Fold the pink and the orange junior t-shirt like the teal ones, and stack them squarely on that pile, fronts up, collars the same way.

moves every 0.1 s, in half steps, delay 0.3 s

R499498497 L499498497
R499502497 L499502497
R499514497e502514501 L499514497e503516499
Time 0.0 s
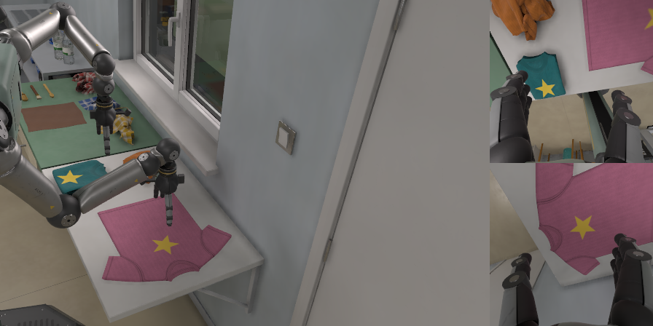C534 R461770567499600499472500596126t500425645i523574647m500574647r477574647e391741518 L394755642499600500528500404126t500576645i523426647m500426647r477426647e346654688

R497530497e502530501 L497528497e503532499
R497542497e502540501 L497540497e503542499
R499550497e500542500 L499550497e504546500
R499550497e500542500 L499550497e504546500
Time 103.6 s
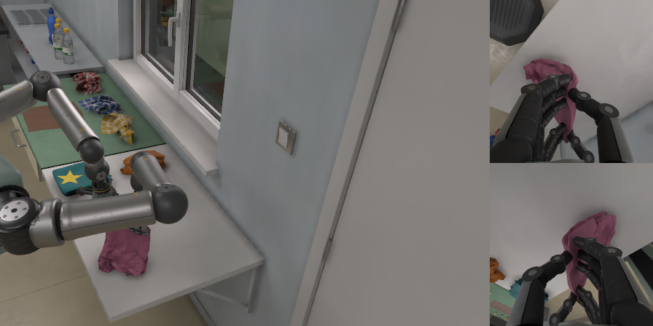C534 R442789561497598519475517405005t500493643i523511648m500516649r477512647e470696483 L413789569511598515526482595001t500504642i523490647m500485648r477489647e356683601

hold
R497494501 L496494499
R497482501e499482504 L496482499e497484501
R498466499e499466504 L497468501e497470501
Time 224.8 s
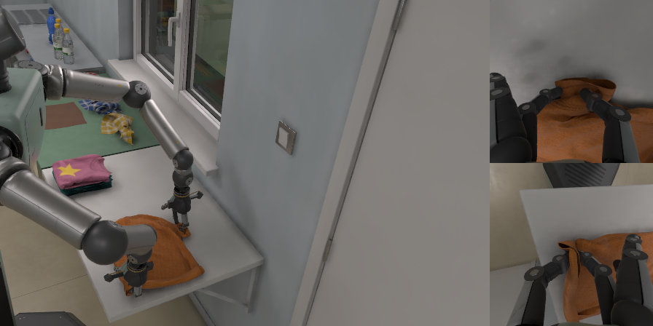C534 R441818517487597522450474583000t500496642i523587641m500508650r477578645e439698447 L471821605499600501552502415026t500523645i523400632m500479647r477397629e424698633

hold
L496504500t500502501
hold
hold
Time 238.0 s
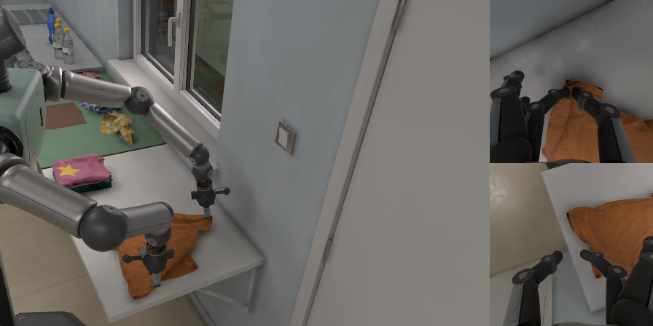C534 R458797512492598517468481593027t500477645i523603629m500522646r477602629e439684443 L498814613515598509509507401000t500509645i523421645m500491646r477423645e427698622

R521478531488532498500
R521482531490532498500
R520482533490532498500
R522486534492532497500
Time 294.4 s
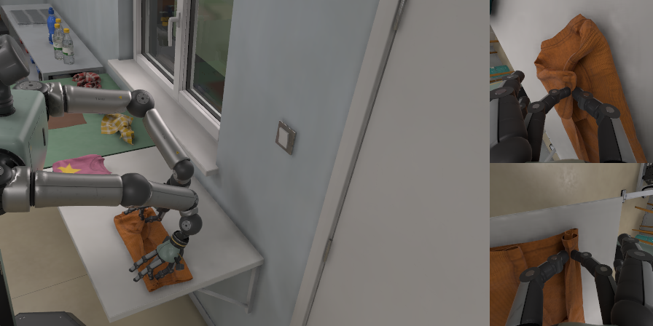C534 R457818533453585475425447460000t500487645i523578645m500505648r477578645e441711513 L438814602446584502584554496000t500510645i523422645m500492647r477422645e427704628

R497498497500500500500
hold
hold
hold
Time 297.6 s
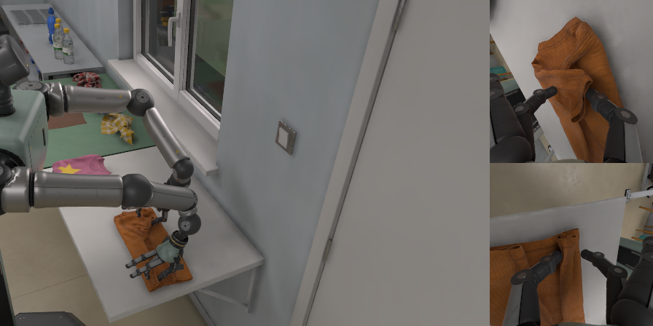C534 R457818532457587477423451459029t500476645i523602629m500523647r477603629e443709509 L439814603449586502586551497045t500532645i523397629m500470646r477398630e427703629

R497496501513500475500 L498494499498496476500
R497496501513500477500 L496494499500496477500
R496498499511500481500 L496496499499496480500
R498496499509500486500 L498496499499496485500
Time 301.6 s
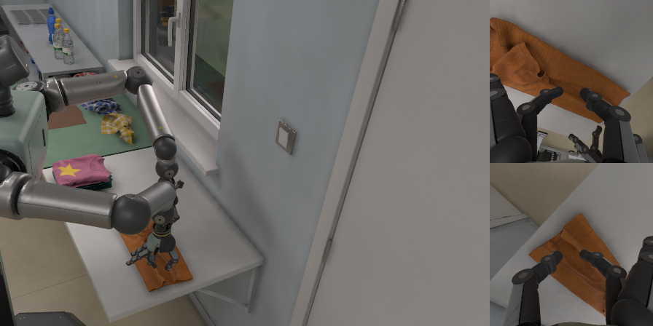C534 R462806535500600500401500515026t500477645i523603629m500521646r477601631e448698472 L460795579500600500580500440026t500523645i523397629m500479647r477399631e425684632

R489496494500534500500 L523500460500516500500
R488498493500534500500 L524502458498516499500
R487500495503534499500 L525506456497516501500
R491500497503534497500 L526510454497516501500
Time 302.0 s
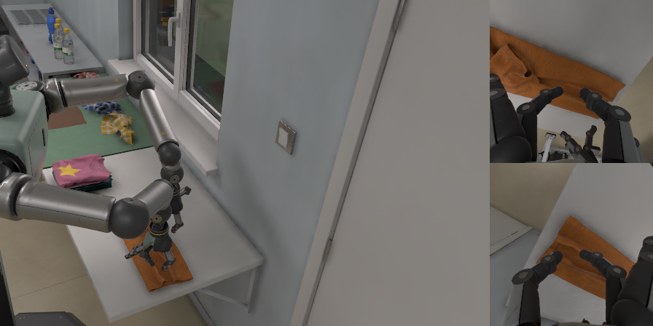C534 R459804533500600500408500539026t500477645i523603629m500521646r477601631e448698469 L465795572500600501572501431026t500523645i523397629m500479647r477399631e428684624

R491500495503532497500 L526514454497516501500
R489500494503532497500 L526518452497516503500
R489500496503534497500 L527520450499516504500
R491500497503532497500 L525522450499514504500
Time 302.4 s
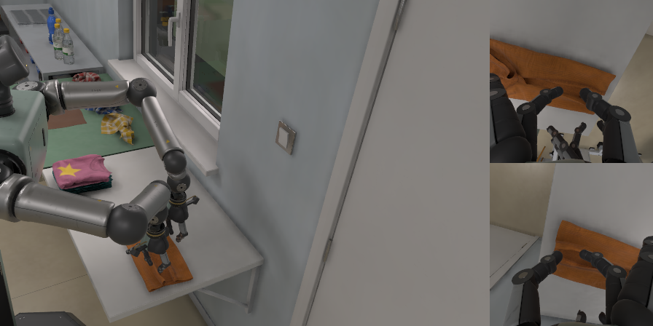C534 R457804532501600501421500562026t500477645i523603629m500521646r477601631e447701466 L471797563499600499563500423026t500523645i523397629m500479647r477399631e431687613

R492502497503528497500 L521520454497512503500
R494502498503524497500e499502497 L516518463497510503500
R496502500501518496500 L512514474497506501500
R496500500501512498500 L507510481497504501500
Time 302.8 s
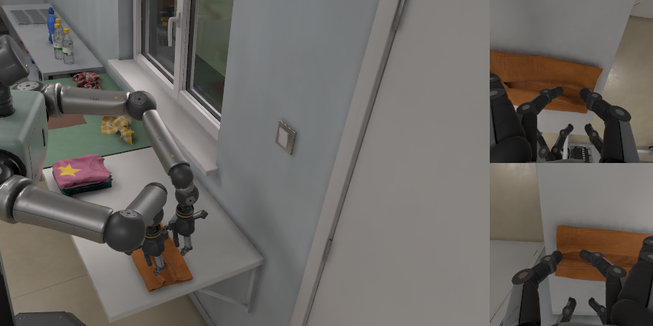C534 R456804531504600503439500579026t500477645i523603629m500521646r477601631e446703462 L477802552495600498554501416026t500523645i523397629m500479647r477399631e433692599

hold
L498500499
hold
hold
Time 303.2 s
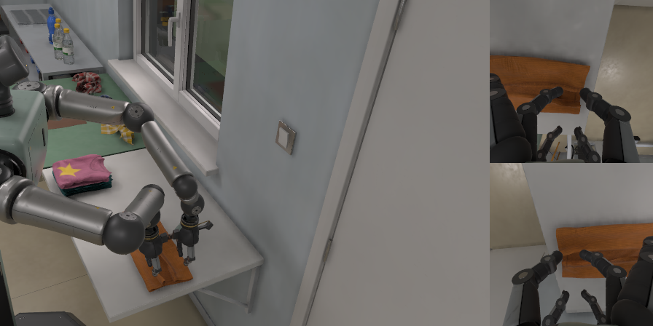C534 R455805531507600504450500587026t500477645i523603629m500521646r477601631e446703462 L480805545493600497549501413026t500523645i523397629m500479647r477399631e432697589

L497498501
hold
R499498504
hold
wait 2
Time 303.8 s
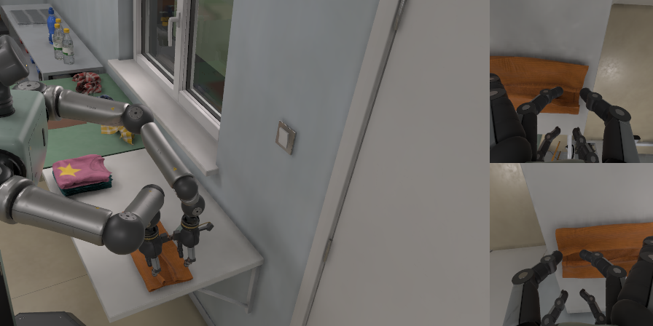C534 R455805531506600504451500587026t500477645i523603629m500521646r477601631e446703461 L480805545493600496549500413026t500523645i523397629m500479647r477399631e432697589

R497502501t500497500m500503501 L497502501t500503500m500497500
R497508501501500498500 L497508503
R497514501m500503500 L497514503m500497500
R497518501 L497518501
R499524502 L497522501e497532490
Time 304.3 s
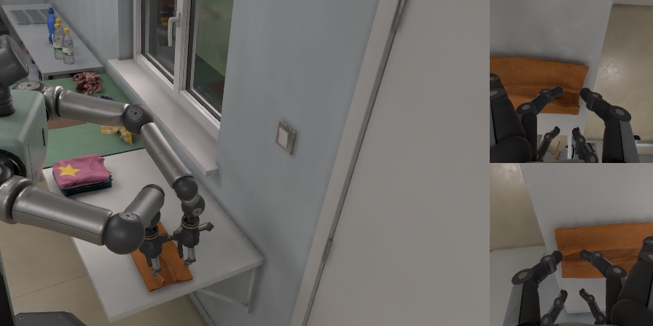C534 R455806531507600504451500587028t500476645i523603629m500522647r477601631e446704462 L480806545493600496549500413028t500524645i523397629m500478647r477399631e432697589

R499528502 L497526501e495540492
R497526501 L495526502e495534492
R497522501 L497520503
R498516499 L497514501
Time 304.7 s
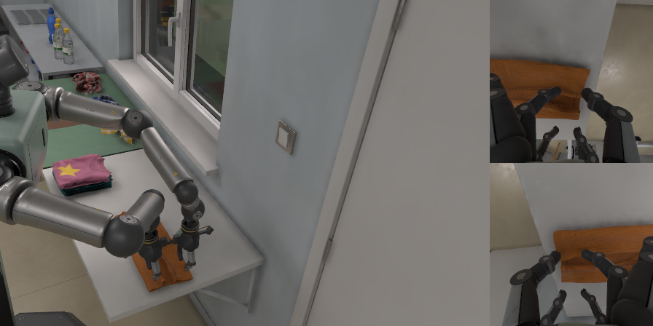C534 R455811531507600504451500587032t500474645i523603629m500524646r477601631e446706462 L480811545493600496549500413032t500525645i523397629m500476647r477399631e432701588

R498510499 L496510500
hold
hold
hold
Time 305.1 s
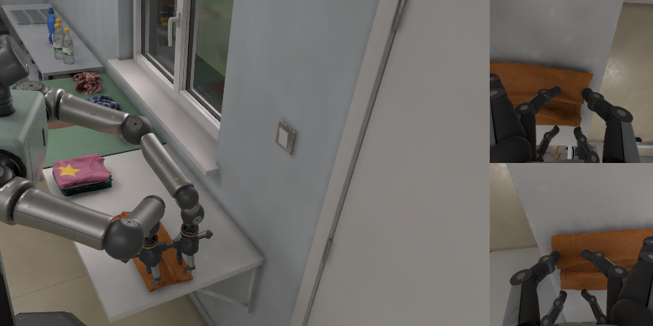C534 R455815531507600504451500587032t500474645i523603629m500524646r477601631e445710463 L480815545493600496549500413032t500525645i523397629m500476647r477399631e432706587

hold
hold
L497498503
hold
L497498503
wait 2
R497502501 L497500501
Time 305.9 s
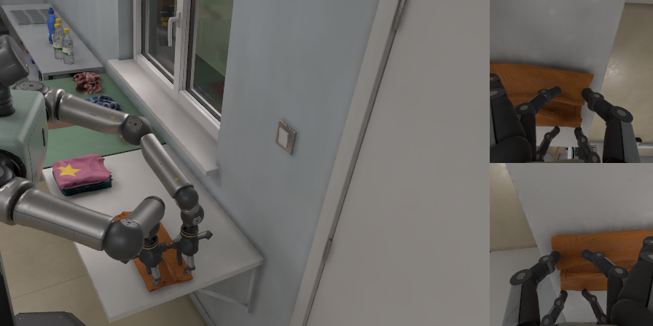C534 R455815531507600504451500587032t500474645i523603629m500524646r477601631e445710463 L480816545493600496549500413032t500526645i523397629m500476647r477399631e432706587

R497512501 L497510501
R499522502 L496522500
R499524502 L496524500
R497520501 L497520503
R497512501 L497512503
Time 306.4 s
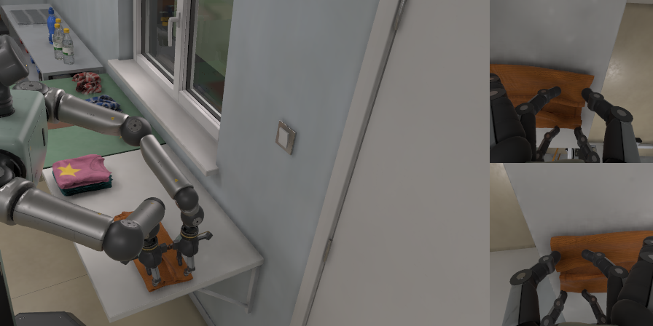C534 R455817531507600504451500587032t500474645i523603629m500524646r477601631e445711463 L480817545493600496549500413032t500526645i523397629m500476647r477399631e431707586

R497506501 L496506500
L496506500
hold
Rt500501500m500501501 L495504502500502500500
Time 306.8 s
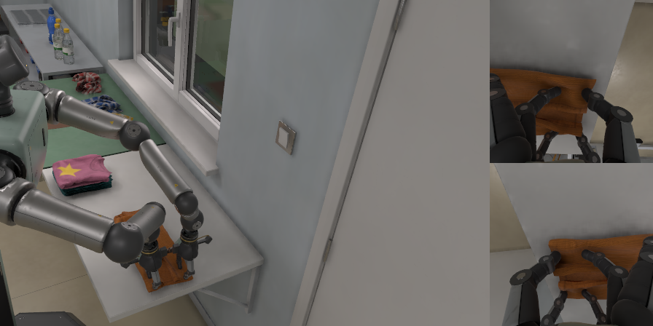C534 R455821531507600504451500587032t500474645i523603629m500524646r477601631e445713464 L480821545493600496549500413032t500525645i523397629m500476646r477399631e431711584

Lt500501500
R497504501
Lt500501501
hold
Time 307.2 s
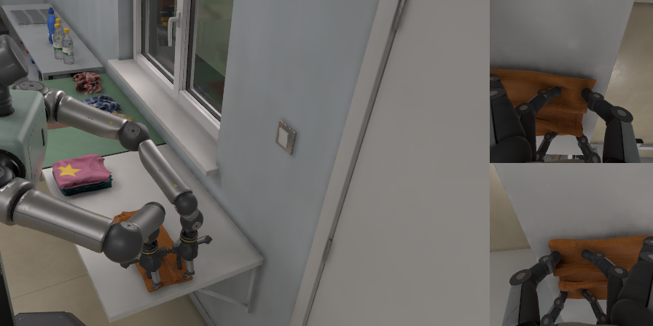C534 R455821531507600504451500587032t500474645i523603629m500524646r477601631e445713464 L480821545493600496548500412032t500525645i523397629m500476646r477399631e430711584

Lt500501501
Lm500499501
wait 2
Rt500501500m500500501r500502498 Lt500500501m500500501
R497504501498502499500t500504500m500496500 L496504500498500499500t500496500m500504500
R497504501496502499500t500505500m500495500 L496504500496500499500t500495500m500505500
Rt500505500m500495500 Lt500494500
Rt500505500m500495500 L497504503t500495500m500505500
Rt500505500m500495500 Lt500495500m500504500
Rt500505500m500495500 Lt500495500m500504501
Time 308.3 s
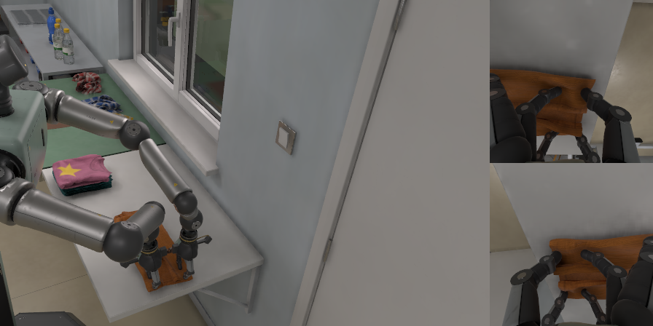C534 R455821531508600503452501588028t500476645i523603629m500522647r477600631e445714465 L480821545494600495548499412028t500523645i523397629m500478646r477399631e431711586

Rt500505500m500495500 Lt500495500m500504501
Rt500505500m500496500 Lt500495500m500504500
Rt500505500m500495500 Lt500495500m500505500
Rt500505500 Lt500495500m500505500
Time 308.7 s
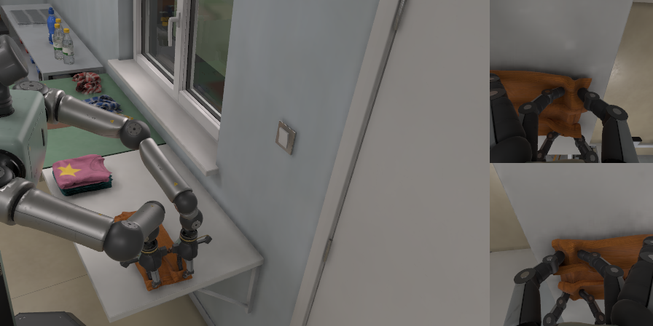C534 R456821531508600503452502588019t500480645i523603629m500517646r477600631e445714465 L480821545494600495548498412019t500519645i523397629m500482646r477399631e431710586

Rt500505500m500495500 Lt500495500
Rt500505500m500495500 Lt500495500m500505500
Rt500501500m500494500 Lt500495500m500505500
Rt500507497i500499501m500488495r500502498 Lt500494500m500506500
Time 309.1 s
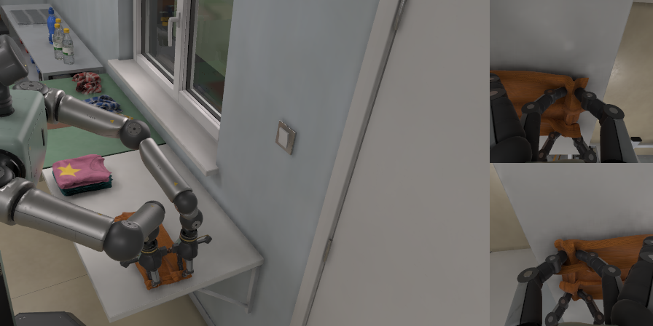C534 R456821531508600503452502588011t500485645i523603629m500514647r477600631e445714465 L480821545494600495548498412010t500514645i523397629m500486647r477399631e431710586

Rt500517492i500495505m500474487r500499501 L495504502t500496498m500505498
Rt500526486i500494505m500464477r500496503 Lt500486493i500503502m500520490r500501500
Rt500525486i500494505m500466477r500493505 Lt500477487i500506505m500533480r500503503
Ri500492506r500493505 Lt500473484i500506505m500538475r500506505
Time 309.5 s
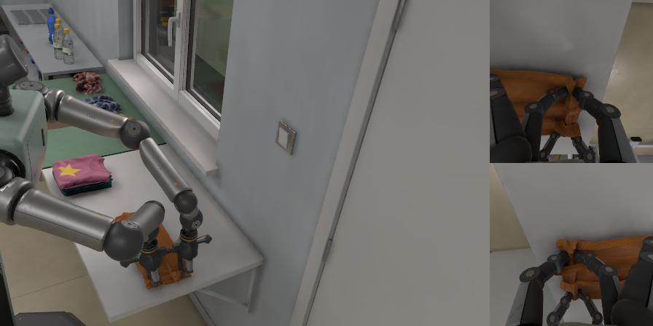C534 R456821531508600502452502588003t500487645i523602629m500509646r477600632e445713465 L480821545494600495548498412005t500511646i523397629m500488648r477399631e431710586

Ri500495504r500493505 L495502502i500506505r500506505
Ri500496503r500493504 Li500506505r500506505
Rr500493504 Lt500474485i500506505r500506504
Rr500493504 Li500507505
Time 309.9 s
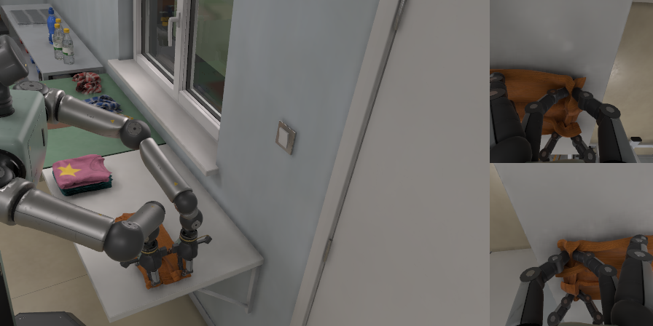C534 R456821531508600502452502588001t500489644i523592638m500508645r477593637e445714465 L480821545494600495548498412002t500509645i523402633m500490646r477404635e431710586

Rr500493504 Lr500502501
Rr500493504 Li500503502
Li500503502
hold
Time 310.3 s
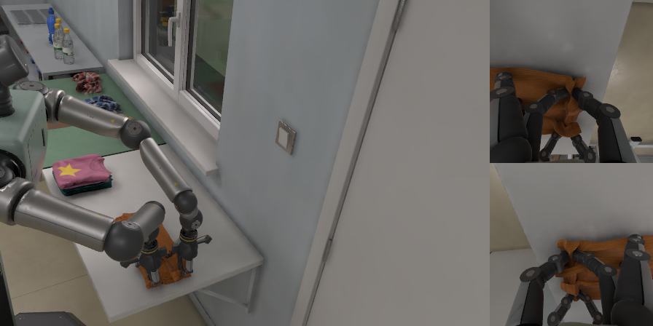C534 R456821531508600502452502588001t500489644i523589640m500508645r477585642e445714465 L480821545494600495548498412002t500509645i523409639m500490646r477413641e431710586

Ri500499500
hold
Rr500499500 Lr500496497
Ri500496502
Ri500494503r500499500
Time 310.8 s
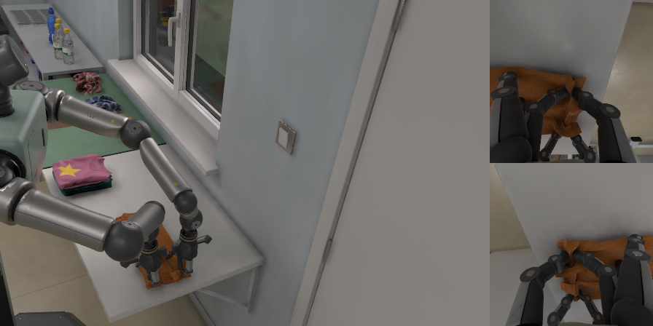C534 R456821531508600502452502588001t500489644i523589640m500508645r477580645e445714465 L480821545494600495548498412002t500509645i523413641m500490646r477416643e431710587

Rr500499500
Ri500495503
Ri500495502
hold
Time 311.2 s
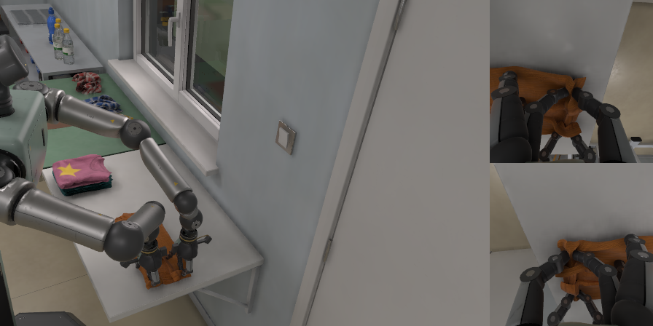C534 R456821531508600502452502588001t500489644i523585642m500508645r477579645e445714465 L480821545494600495548498412002t500509645i523413641m500490646r477416643e431710587

hold
Ri500498501
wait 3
R496496500 L497496503498498499500
R495488502498498499500 L497488503
